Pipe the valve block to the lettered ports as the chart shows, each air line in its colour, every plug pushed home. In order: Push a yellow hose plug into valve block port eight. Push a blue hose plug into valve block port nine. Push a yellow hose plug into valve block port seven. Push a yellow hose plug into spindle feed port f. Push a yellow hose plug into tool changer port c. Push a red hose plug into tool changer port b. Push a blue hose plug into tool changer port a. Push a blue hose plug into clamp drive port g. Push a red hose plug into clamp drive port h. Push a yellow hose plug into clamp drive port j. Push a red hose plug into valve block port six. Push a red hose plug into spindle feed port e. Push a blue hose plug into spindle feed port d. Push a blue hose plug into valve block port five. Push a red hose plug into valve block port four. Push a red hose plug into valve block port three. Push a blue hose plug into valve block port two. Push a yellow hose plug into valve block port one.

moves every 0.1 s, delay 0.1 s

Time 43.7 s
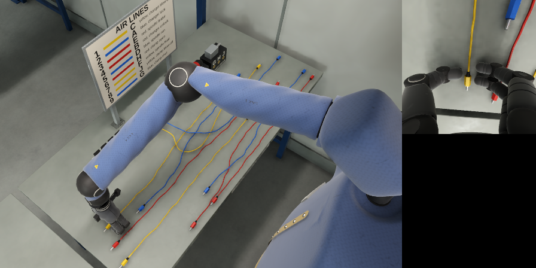C556 R414843378500600500583500444022t500477658i515521660m485521660e489697428

Rt500503500i500494500m500495500
Ri500495500m500495500
Rt500503500i500494500m500495500
Rt500504500i500494500m500495500
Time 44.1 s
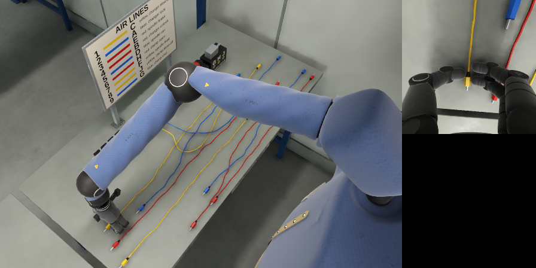C556 R414843378500600500583500444008t500483659i515514660m485514660e489697428

Rt500504500i500494500m500495500
Rt500500499i500500499m500499499
R500499499t500503498i500498498m500496498
R500497500t500504498i500497498
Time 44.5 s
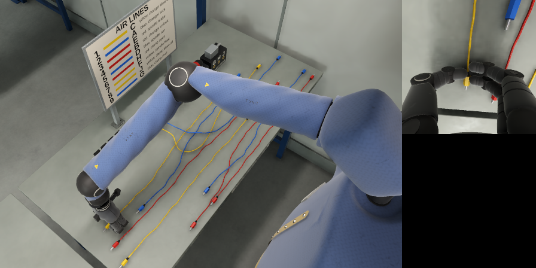C556 R414843378500600500583500444004t500485659i515509660m485512660e489697428

R501493500i500497499
R502488501
R502484501m500497499
R503478503500501500500t500503499
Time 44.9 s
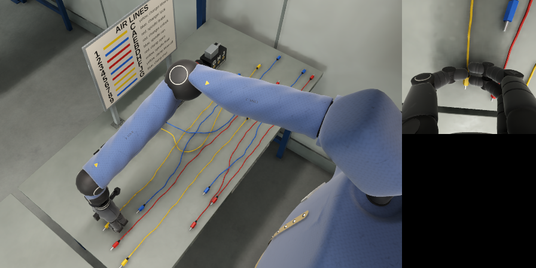C556 R414840378500600500583500444000t500487658i515507659m485510660e490694430

R505472505500503500500t500503498i500498499m500496498e503480509
R509469513500507500500t500504498i500497499e508478517
R516471522500511500500m500495498e517485529
R521475532499517500500e523490538
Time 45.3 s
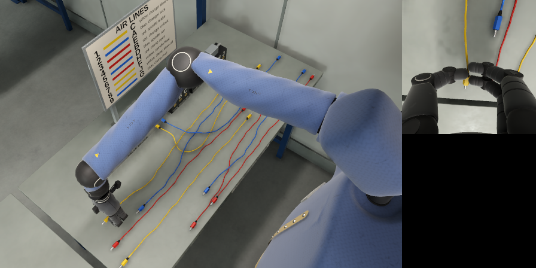C556 R416830381499600500580501440000t500487658i515507659m485510660e492687435

R525480540499522501500t500504498
R528486545500525501500
R530491547500526501500i500497499
R530495545500526500500t500504498
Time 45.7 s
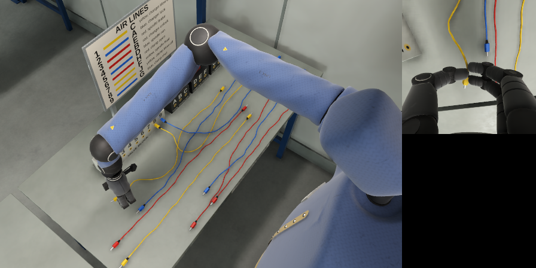C556 R428821401497600500554502416000t500488658i515506659m485510660e509683459

R529497546500526501500e536502537
R528498545500525501500
R529498545500525500500
R529499546501526500500
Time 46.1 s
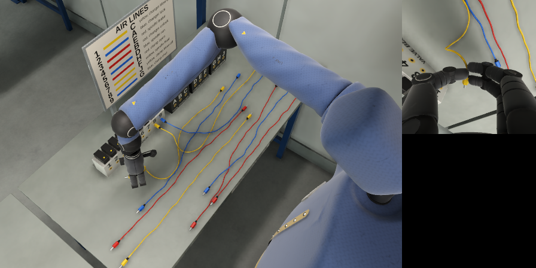C556 R441820421495600502517503402000t500488658i515506659m485509660e526684475

R529499545501526501500e537504527
R528500546502526501500m500495498e537503525
R526501547502526501500e535504522
R523505549501525500500e533509519
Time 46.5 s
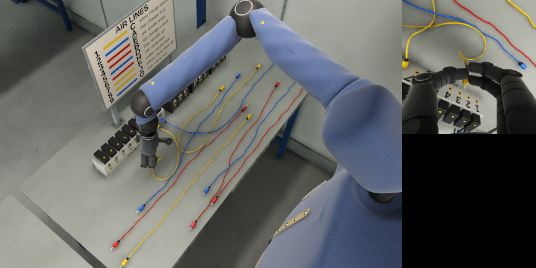C556 R453820442495600505478504403000t500488658i515506659m485509660e543686486

R517507552501523500500t500505498e530508516
R510515548501519500500e518513509
R499519537501512500500e505515502
R489517524501506500500
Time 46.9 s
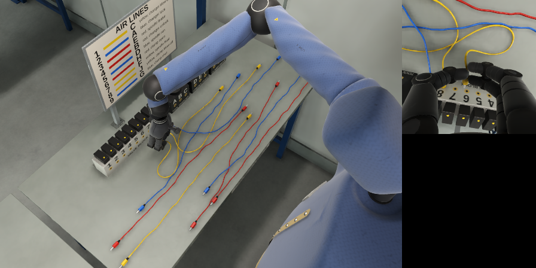C556 R460825464497600507448505414000t500488658i515506660m485509661e551690491

R487516514i500497498
R489511508
R493506505
R496502501
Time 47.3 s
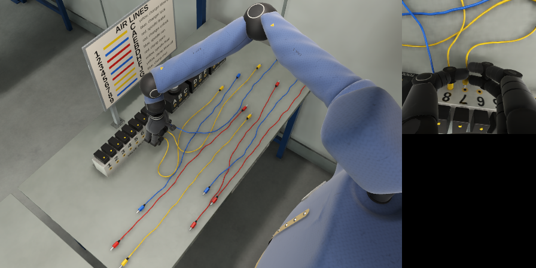C556 R455832470497600508446505416000t500488658i515506659m485509661e548694489

R499500499501500501500
hold
hold
hold
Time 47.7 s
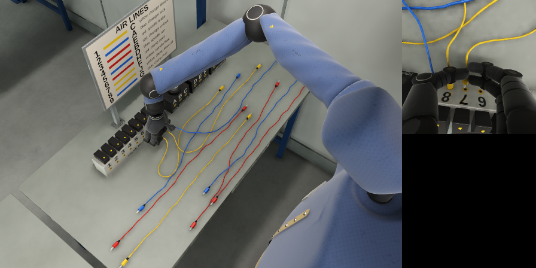C556 R454833471497600509446505416000t500488658i515506659m485509661e548694489

hold
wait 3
R499499499502499502500
R498500500503498504500
R499500500503497504500
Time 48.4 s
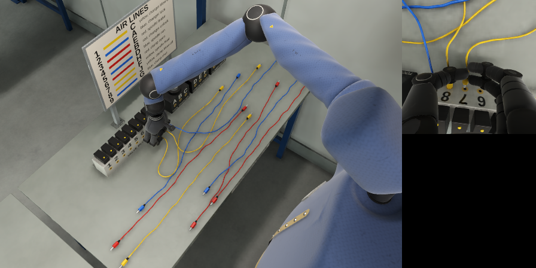C556 R454833471495599510446506416000t500488658i515506659m485509661e549694489

R499500500503497504500
R498501500502498503500
R498502501
R497502501
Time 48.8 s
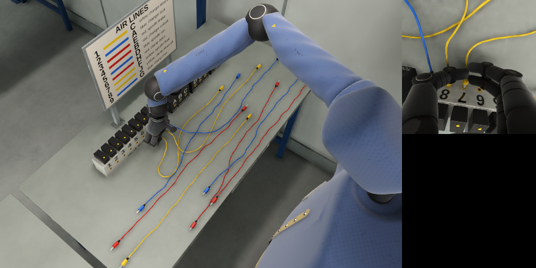C556 R453834472490599513449506414000t500488658i515506659m485509661e550695490

R496501501
R496499502
R496498502
hold
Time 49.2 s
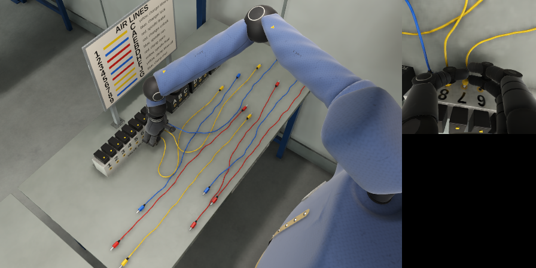C556 R451835473490599513449506414000t500488658i515506659m485509661e550696489

hold
R495497502t500506497i500496498m500494496
R492497505t500509495i500493497m500491495
R491497506
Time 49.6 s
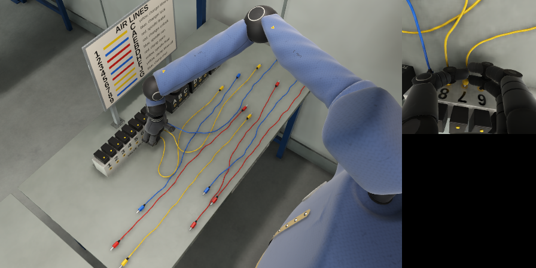C556 R450835473490599513449506414000t500488658i515506659m485509661e549696489

R490497506i500493496e492498496
R489497506
R491497505m500490494
R491497505501500501500
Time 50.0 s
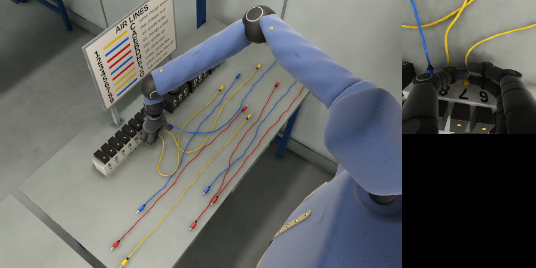C556 R449835475490599513449506414000t500489658i515505659m485510661e547695488

R492497504
R495497502
R498497499
R500497498
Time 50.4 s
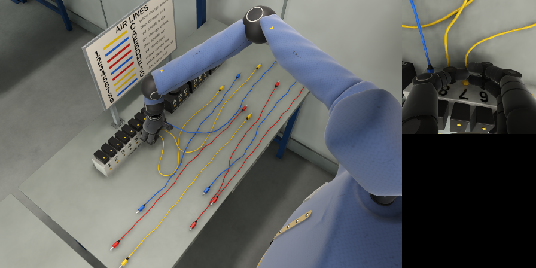C556 R449835475489598514449506414000t500489658i515505659m485510661e548695488

R501497497
hold
hold
Rt500507495i500495497m500492495
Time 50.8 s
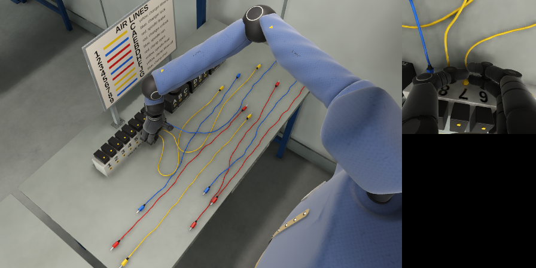C556 R449835475489598514449506414000t500489658i515505659m485509661e548695489

R501497497t500499498i500504499m500501497
Rt500491500i500513500m500510498
Rt500488501i500516501m500512499
Rt500490501i500513502m500511501
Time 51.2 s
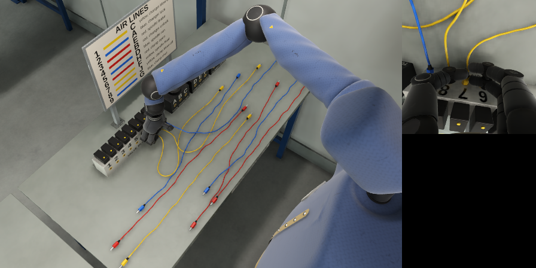C556 R449834474489598514449506414008t500484658i515513659m485514659e549695489

Ri500507501
Rm500502500
Ri500501500
hold
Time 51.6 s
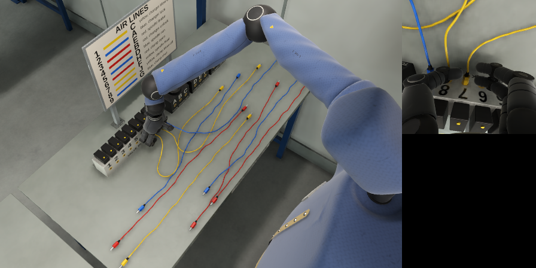C556 R449834474489598514449506414023t500476658i515522660m485522660e549695489

Rt500501500
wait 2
R502496497
R505492495
R510486492
R516479488500501500500
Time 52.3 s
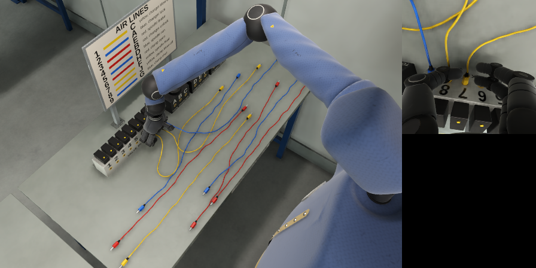C556 R451832473489598514449506414023t500477658i515522660m485522660e551693490

R524475493499505499500
R533475503499510499500e525488512
R538479516498517499500e531488514
R537485526497523498500
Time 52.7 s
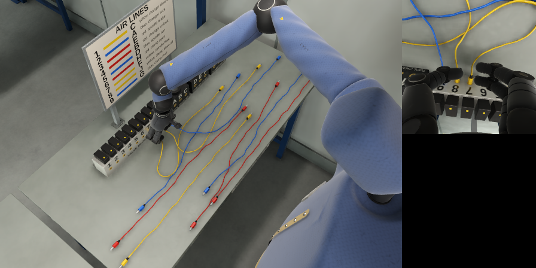C556 R463822473491599514440506420023t500477658i515522660m485522660e562687496

R536490533497526498500
R534493537497527498500
R533497537497527498500e529503508
R531498538497527499500e529503508
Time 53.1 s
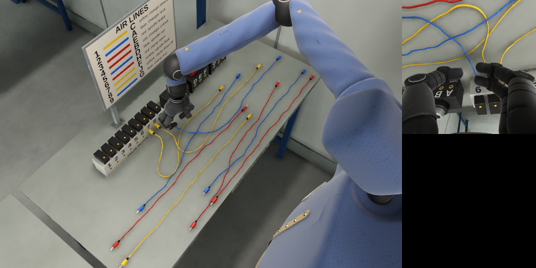C556 R478819487497599512414504449023t500477658i515522660m485522660e577687500

R531498539497527500500e530504507
R532500539497526500500e530507507
R530496540497526500500
R532500538497527500500
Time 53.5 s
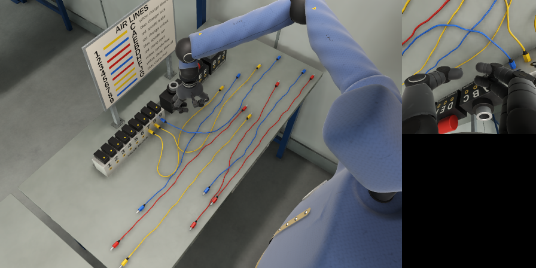C556 R492819505501600507401502487023t500477658i515522660m485522660e591689504

R531496540498527501500
R532500538498526501500e526506503
R531501539498526501500e527505501
R531501540498527502500e527506501
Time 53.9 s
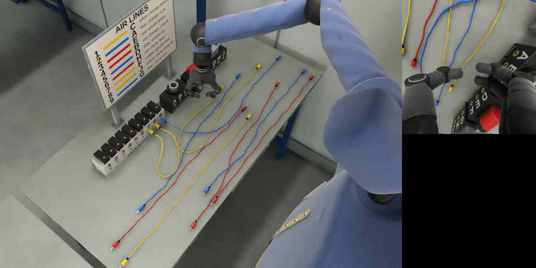C556 R506819522502600502404501528023t500477658i515522660m485522660e604691505

R531505537499523502500e523507501
R529508535499517501500
R522510527500510501500
R515515518501505501500
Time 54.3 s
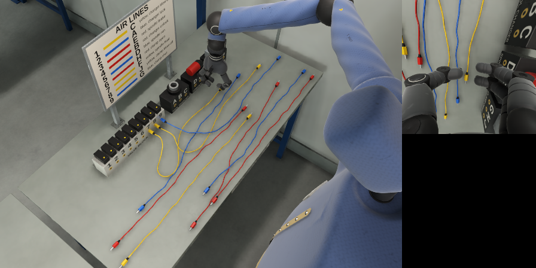C556 R519823539500600499417501556023t500477658i515522660m485522660e613693505

R508514508501502500500
R503509502
R500504498
R500501498
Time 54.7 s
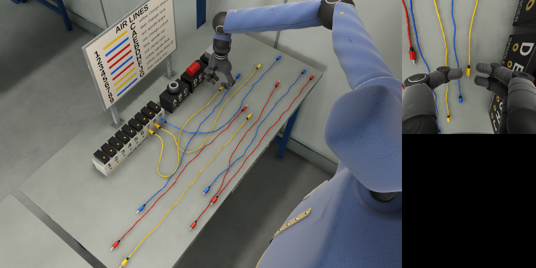C556 R522828542500600499419500558023t500477658i515522660m485522660e613696505

hold
hold
hold
hold
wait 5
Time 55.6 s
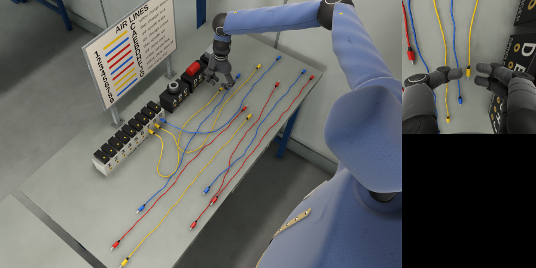C556 R522829542500600500419500558023t500477658i515522660m485522660e613696505

R502505500
R503514502
R503520503500499500500
R502522503e490512498
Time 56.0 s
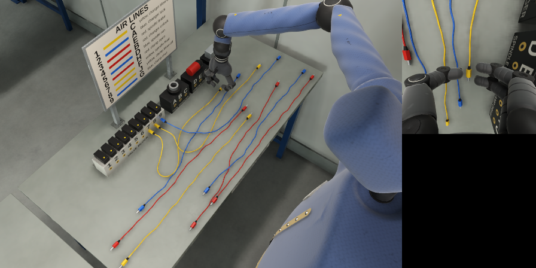C556 R523834544500600499418500558023t500477658i515522660m485522660e612699505

R501520501e490511498
R500514499e493510498
R501508498e494508499
R501504498
